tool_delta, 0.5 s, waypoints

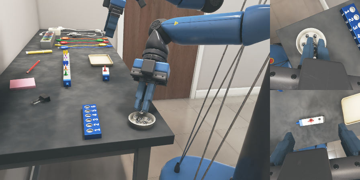R -90 134 832, -27 96 -4, -17 0 99, 94. L 33 267 501, -22 76 -61, -94 1 34, 11. Camera 1049, 2 40 91, 100 -6 0

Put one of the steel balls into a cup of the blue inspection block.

R500500500 L576563542479492526498
